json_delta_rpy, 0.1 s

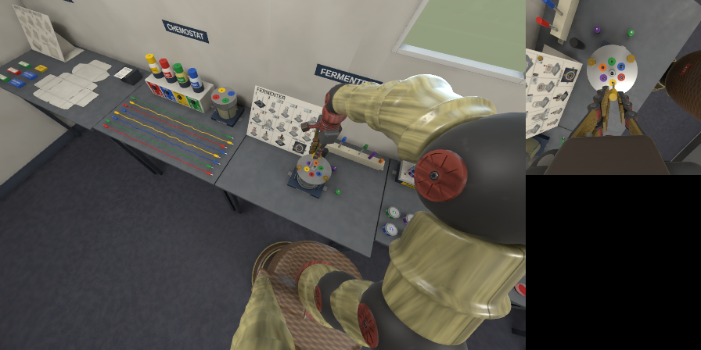R 502 178 1081, 0 -1 -100, -88 -47 0, 16. Base. Camera 30 219 1722, 40 17 -90, 40 -92 0

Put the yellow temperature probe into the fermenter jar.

{"arm": {"position": {"x": 0.8, "y": 0.0, "z": -3.9}, "grip": 0.08}}
